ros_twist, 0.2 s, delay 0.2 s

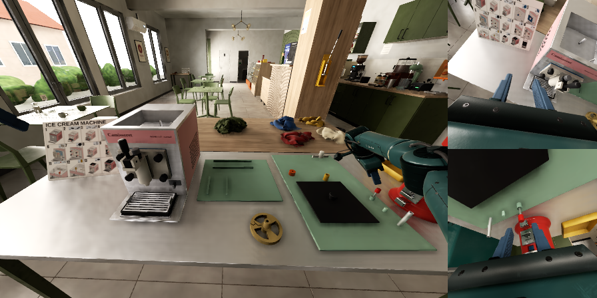R 452 -716 122, -27 -50 -82, 88 -48 0, 39. L 510 380 412, 64 0 -77, 0 -100 0, 43. Base. Camera 118 -18 530, 85 -18 -50, -20 -98 0

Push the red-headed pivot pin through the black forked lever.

right_twist: {linear: {x: -0.037, y: -0.046, z: -0.087}, angular: {x: 0.00, y: 0.00, z: 0.02}}
right_gripper: {position: 0.039}
left_twist: {linear: {x: 0.000, y: 0.000, z: 0.000}, angular: {x: 0.00, y: 0.00, z: 0.00}}
left_gripper: {position: 0.043}
cmd_vel: {linear: {x: 0.000, y: 0.000}, angular: {z: 0.00}}
